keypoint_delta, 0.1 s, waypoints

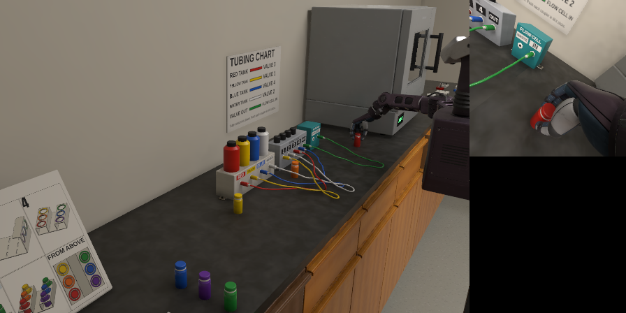R 549 612 1894, -11 98 -16, -83 0 56, 24, tips 13 19 104, 20 55 106, 5 55 105, -8 34 55, -18 33 50. Base. Camera 653, 0 35 94, 100 -1 0

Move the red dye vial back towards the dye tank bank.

R500501501485499509514499490t502519495i499491497m499491497r500500497l501500498 B500500500
